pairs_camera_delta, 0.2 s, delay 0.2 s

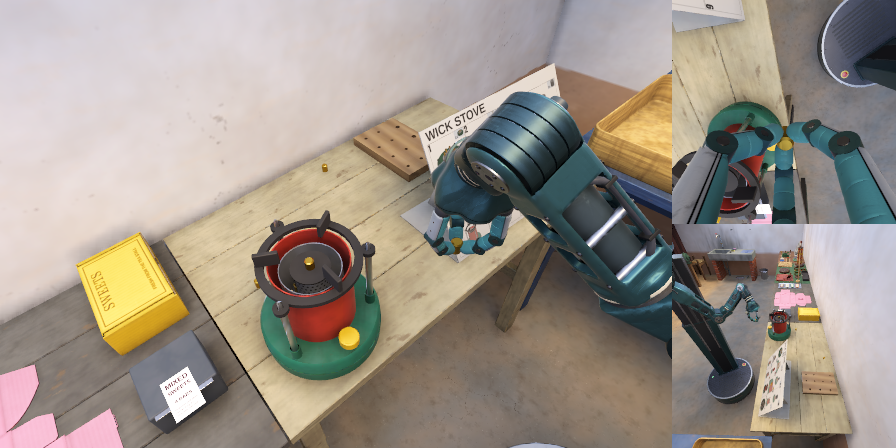R 167 24 538, 8 62 78, -3 79 -61, 7, tips 0 -10 151, 10 6 152, -12 7 152. Base. Camera 707, -9 -69 -72

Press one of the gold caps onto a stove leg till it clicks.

position x=-1 y=+0 z=-1 rotation rx=+0.1 ry=+0.0 rz=+0.0 grip=+44 thumb thumb_x=-2 thumb_y=+31 thumb_z=-21 index index_x=-48 index_y=-19 index_z=-52 middle middle_x=+48 middle_y=-26 middle_z=-63 | base forward=-87 left=+10 turn_left=-14.3
